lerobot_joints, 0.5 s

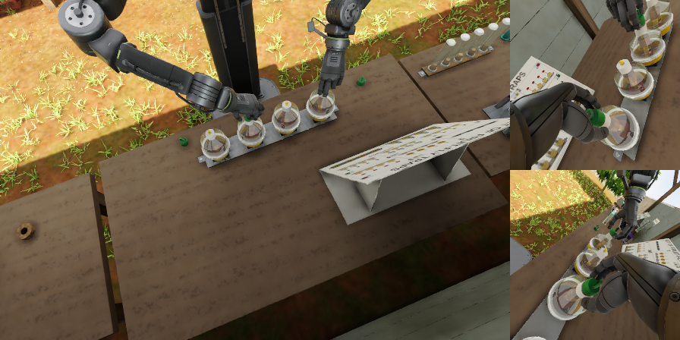R joints 79 43 -99 90 112 -49 -55, 505 -112 155, 0 -2 -100, 1 100 -2, 34, tips 12 16 104, 20 62 105, 5 62 105, -8 34 55, -19 34 49. L joints 94 48 -122 113 48 -37 56, 498 138 153, -2 1 -100, -84 53 3, 34, tips 13 -16 105, 20 -62 105, 5 -63 106, -8 -34 55, -18 -33 50. Torso joints 811. Base. Camera 957 -201 841, -38 6 -92, 35 93 -8
{"right_j1.pos": 79.2, "right_j2.pos": 42.7, "right_j3.pos": -99.0, "right_j4.pos": 90.0, "right_j5.pos": 111.7, "right_j6.pos": -49.1, "right_j7.pos": -55.0, "right_grip.pos": 42, "right_thumb_x.pos": 12.4, "right_thumb_y.pos": 15.7, "right_thumb_z.pos": 104.4, "right_index_x.pos": 19.8, "right_index_y.pos": 62.3, "right_index_z.pos": 105.2, "right_middle_x.pos": 5.3, "right_middle_y.pos": 62.1, "right_middle_z.pos": 104.9, "right_ring_x.pos": -8.2, "right_ring_y.pos": 34.0, "right_ring_z.pos": 54.5, "right_little_x.pos": -18.6, "right_little_y.pos": 33.6, "right_little_z.pos": 48.7, "left_j1.pos": 94.0, "left_j2.pos": 47.9, "left_j3.pos": -121.6, "left_j4.pos": 112.7, "left_j5.pos": 47.9, "left_j6.pos": -36.7, "left_j7.pos": 56.3, "left_grip.pos": 42, "left_thumb_x.pos": 12.5, "left_thumb_y.pos": -16.2, "left_thumb_z.pos": 104.6, "left_index_x.pos": 20.2, "left_index_y.pos": -62.1, "left_index_z.pos": 105.3, "left_middle_x.pos": 5.3, "left_middle_y.pos": -62.5, "left_middle_z.pos": 105.7, "left_ring_x.pos": -8.0, "left_ring_y.pos": -34.0, "left_ring_z.pos": 54.7, "left_little_x.pos": -17.7, "left_little_y.pos": -32.7, "left_little_z.pos": 49.8, "t1.pos": 810.8, "forward.pos": 0.0, "left.pos": 0.0, "turn_left.pos": 0.0}

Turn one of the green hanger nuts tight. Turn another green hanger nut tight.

{"right_j1.pos": 81.4, "right_j2.pos": 28.2, "right_j3.pos": -101.9, "right_j4.pos": 68.3, "right_j5.pos": 126.4, "right_j6.pos": -78.4, "right_j7.pos": -103.8, "right_grip.pos": 42, "right_thumb_x.pos": 12.6, "right_thumb_y.pos": 15.4, "right_thumb_z.pos": 104.4, "right_index_x.pos": 19.8, "right_index_y.pos": 63.0, "right_index_z.pos": 105.2, "right_middle_x.pos": 5.3, "right_middle_y.pos": 62.2, "right_middle_z.pos": 104.9, "right_ring_x.pos": -8.2, "right_ring_y.pos": 34.1, "right_ring_z.pos": 55.9, "right_little_x.pos": -17.6, "right_little_y.pos": 32.7, "right_little_z.pos": 50.3, "left_j1.pos": 85.6, "left_j2.pos": 40.2, "left_j3.pos": -111.7, "left_j4.pos": 115.7, "left_j5.pos": 37.1, "left_j6.pos": -75.5, "left_j7.pos": 104.8, "left_grip.pos": 42, "left_thumb_x.pos": 12.6, "left_thumb_y.pos": -16.1, "left_thumb_z.pos": 104.6, "left_index_x.pos": 20.2, "left_index_y.pos": -62.0, "left_index_z.pos": 105.3, "left_middle_x.pos": 5.3, "left_middle_y.pos": -62.6, "left_middle_z.pos": 105.7, "left_ring_x.pos": -8.0, "left_ring_y.pos": -33.6, "left_ring_z.pos": 54.2, "left_little_x.pos": -17.4, "left_little_y.pos": -32.5, "left_little_z.pos": 50.3, "t1.pos": 812.2, "forward.pos": 0.2, "left.pos": 0.0, "turn_left.pos": 0.0}
